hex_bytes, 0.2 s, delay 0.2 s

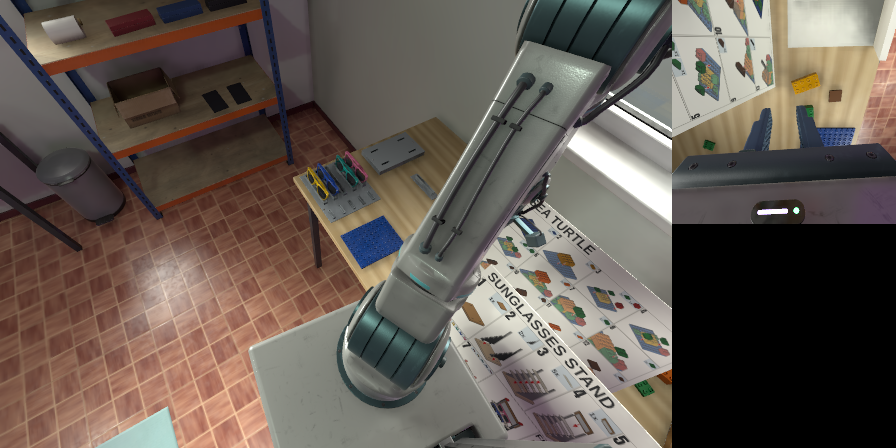R 332 668 376, 0 100 0, -83 0 -56, 29. Base. Head -23 57. Camera 870, 0 84 54, 100 0 0

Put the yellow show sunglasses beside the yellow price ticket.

5BB87B86E8107F281BBCA800800800800800
